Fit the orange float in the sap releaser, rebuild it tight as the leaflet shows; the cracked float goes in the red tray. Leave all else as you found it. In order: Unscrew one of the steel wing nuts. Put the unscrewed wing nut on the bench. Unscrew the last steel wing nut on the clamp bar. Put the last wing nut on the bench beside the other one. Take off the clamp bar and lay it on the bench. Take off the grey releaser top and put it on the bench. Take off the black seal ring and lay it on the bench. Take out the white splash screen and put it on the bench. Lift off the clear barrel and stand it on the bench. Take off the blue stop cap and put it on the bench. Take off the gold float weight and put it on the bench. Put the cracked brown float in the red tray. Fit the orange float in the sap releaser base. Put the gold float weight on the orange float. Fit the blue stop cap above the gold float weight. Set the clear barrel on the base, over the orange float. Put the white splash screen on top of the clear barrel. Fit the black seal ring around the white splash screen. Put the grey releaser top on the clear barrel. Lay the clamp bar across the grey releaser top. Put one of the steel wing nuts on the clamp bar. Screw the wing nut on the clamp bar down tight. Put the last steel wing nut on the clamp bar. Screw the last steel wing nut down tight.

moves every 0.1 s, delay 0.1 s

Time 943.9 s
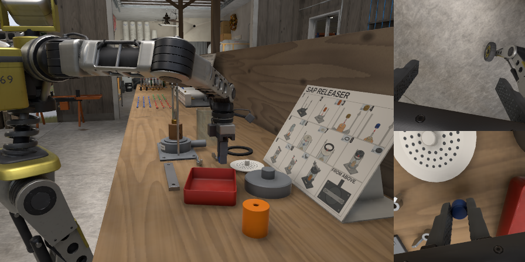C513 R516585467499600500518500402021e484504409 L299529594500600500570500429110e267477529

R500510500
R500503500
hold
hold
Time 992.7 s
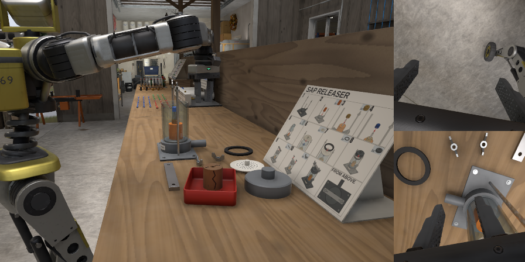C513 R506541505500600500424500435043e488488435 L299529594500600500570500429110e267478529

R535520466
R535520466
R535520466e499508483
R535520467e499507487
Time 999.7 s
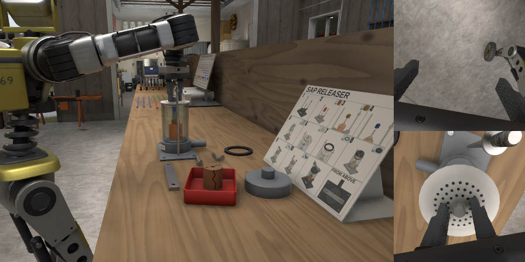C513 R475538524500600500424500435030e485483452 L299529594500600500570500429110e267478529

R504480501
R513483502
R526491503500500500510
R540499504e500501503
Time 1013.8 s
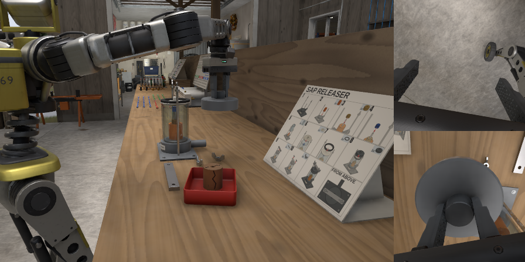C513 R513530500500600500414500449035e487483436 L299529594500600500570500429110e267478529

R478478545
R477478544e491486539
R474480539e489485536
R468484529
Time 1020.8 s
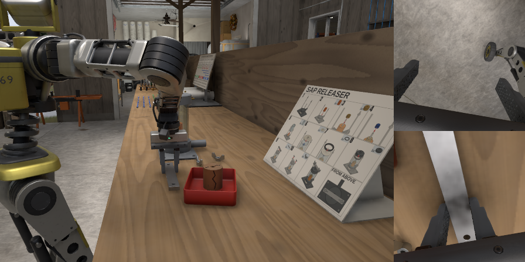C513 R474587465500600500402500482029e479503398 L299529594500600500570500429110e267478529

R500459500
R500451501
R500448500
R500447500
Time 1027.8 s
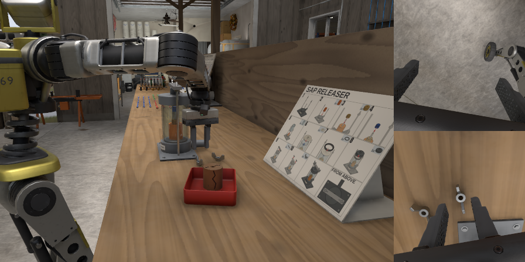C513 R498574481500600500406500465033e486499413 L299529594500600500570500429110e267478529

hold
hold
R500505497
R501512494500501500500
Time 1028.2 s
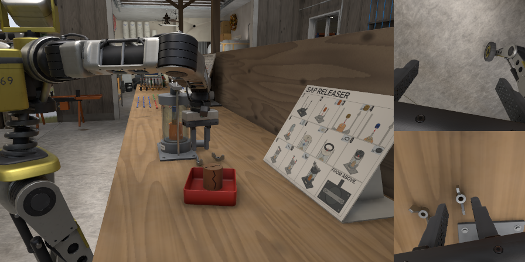C513 R498575481500600500406500465033e486500413 L299529594500600500570500429110e267478529

R502518493
R502521494500501499500
R501520497
R500517499
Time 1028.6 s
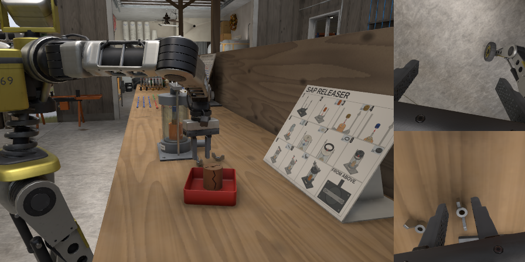C513 R499584478500600500406500466033e486502412 L299529594500600500570500429110e267478529

R500513500
R500509500
hold
R500501500
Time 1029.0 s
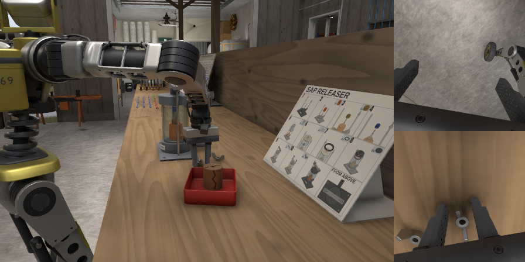C513 R499588478501600500406500466033e486504413 L299529594500600500570500429110e267478529

R500500500500500500466
hold
hold
hold
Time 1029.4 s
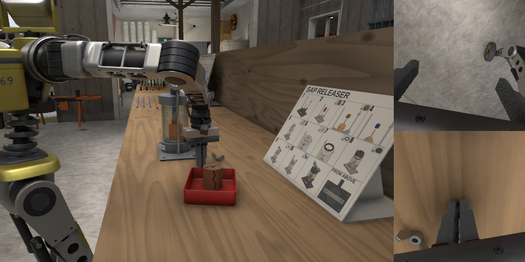C513 R499588478501600500406500466004e486504413 L299529594500600500570500429110e267478529

R500498500
R500489500
R500477500
R500463501e497488491
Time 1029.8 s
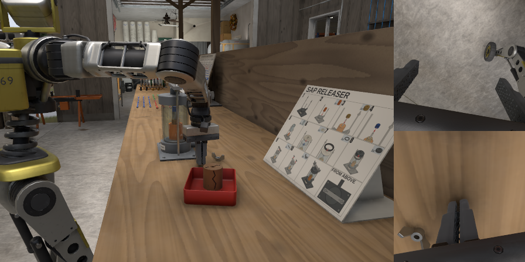C513 R499583478501600500406501466004e485502412 L299529594500600500570500429110e267478529

R499452501e496483492
R498446502500499501500
R495445504500497501500
R494444506500496500500
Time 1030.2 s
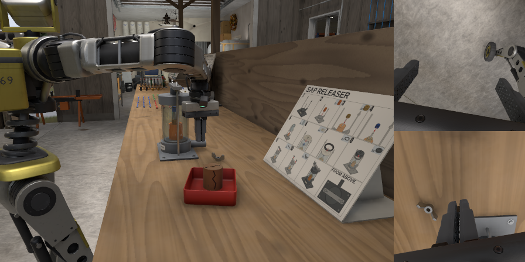C513 R498560479500600501407500464004e484496409 L299529594500600500570500429110e267478529

R493445507499495500500
R491445508499493500500
R490446510500492500500
R489446510500493501500e501479513
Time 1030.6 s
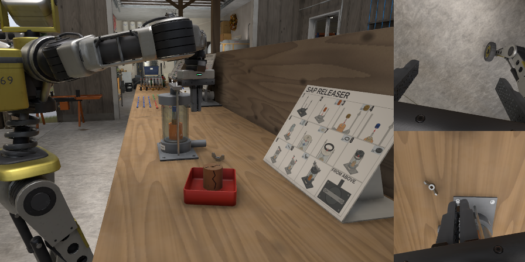C513 R494536483501600500411501455004e484490411 L299529594500600500570500429110e267478529

R489448511500493501500e500476514
R486455513500492500500
R483465516499492500500
R480480520500492500500
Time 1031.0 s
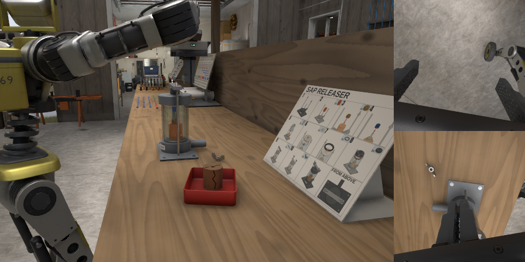C513 R488516488500600500416500445004e484480419 L299529594500600500570500429110e267478529

R477495522500493500500
R480503519500495500500
R486506514500497500500
R492505507
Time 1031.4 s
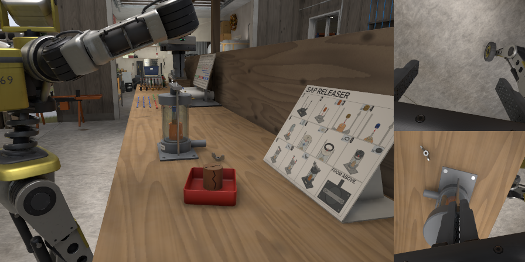C513 R480516496500600500421500439004e485478426 L299529594500600500570500429110e267478529

R497503503501499500500
R499501501
hold
hold
R503500502
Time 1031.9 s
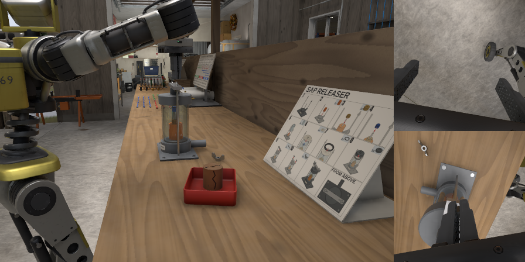C513 R479517497500600500422501438004e485478427 L299529594500600500570500429110e267478529

R506500504
R507501506
R506502505
R504504503
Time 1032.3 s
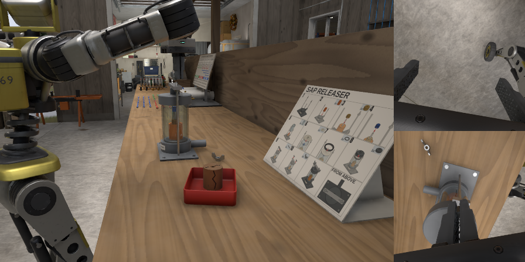C513 R481517499500600500422501438004e486478429 L299529594500600500570500429110e267478529

R501506501
R500507500
R500507500
R500507500
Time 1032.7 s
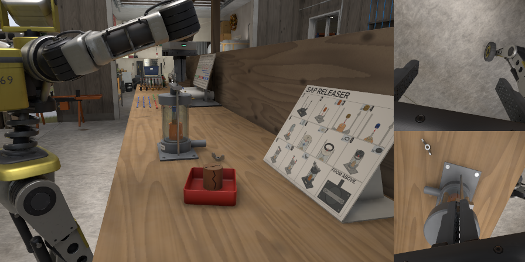C513 R482520499500600500422501438004e486479428 L299529594500600500570500429110e267478529

R500506500500501500500
R499504499500508500500
R497502499500516500500
R497502498500519501500e498495498
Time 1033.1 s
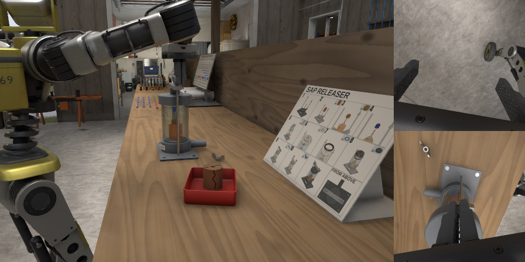C513 R481521499501600500415501448004e486480428 L298529594500600500570500429110e267478529

R497502499500520501500
R496502499500520500500
R496502499500520500500
R496502499500520500500
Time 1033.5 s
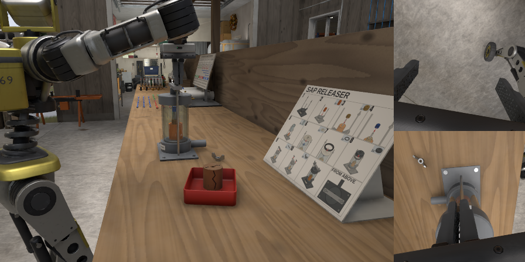C513 R480521498500600500403500475004e485478427 L299529594500600500570500429110e267478529

R497502500500518500500
R498502500500511500500
hold
hold
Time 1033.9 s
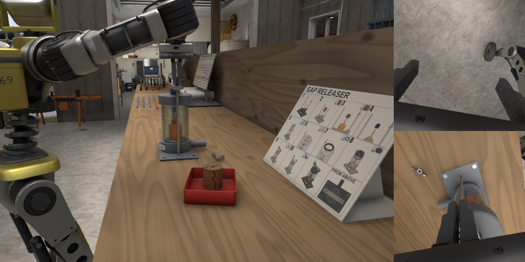C513 R479521498500600500400501492004e485478427 L299529594500600500570500429110e267478529

R500500500
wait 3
R500500500500500500540
R500500500500500500540
R500500500500500500540
R500500500500500500520
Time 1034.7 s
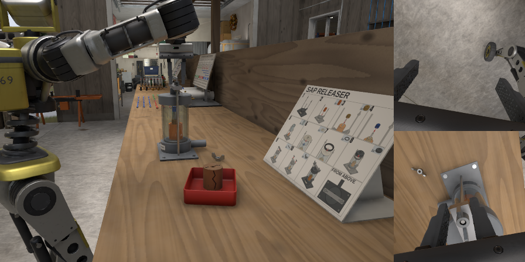C513 R479521498500600500400500492046e485478427 L299529594500600500570500429110e267478529

hold
hold
R501500501
R505495513
R509489528
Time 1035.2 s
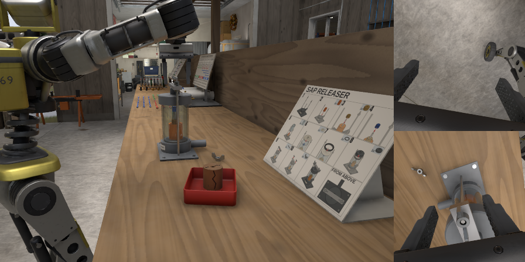C513 R479521499500600500400500492064e485477429 L299529594500600500570500429110e267478529

R513491530
R516497523
R519500511500501500500
R521500501
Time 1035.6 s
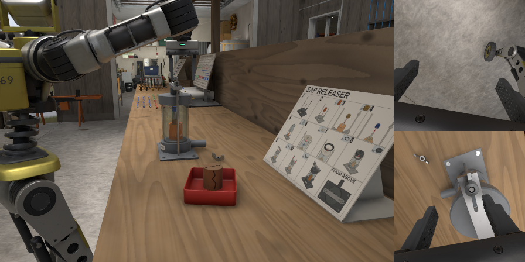C513 R485518510500600500400500492064e485476439 L299529594500600500570500429110e267478529

R520500492
R516500483
R507501477
R499500475
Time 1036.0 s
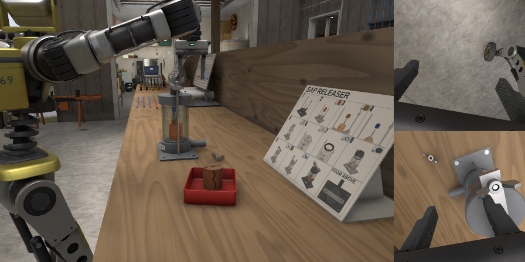C513 R492518506500600500400500493064e486478434 L299529594500600500570500429110e267478529

R490500479
R483500486
R480500498e498495497
R480500508
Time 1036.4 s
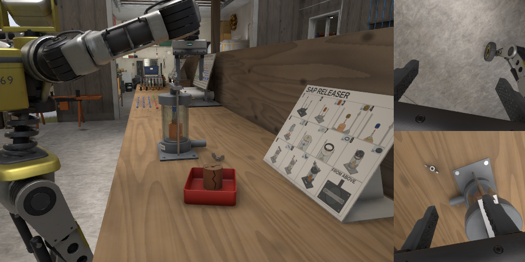C513 R488518498501600500400501493063e485478428 L299529594500600500570500429110e267478529

R484500517
R491500524
R502500525
R511500522
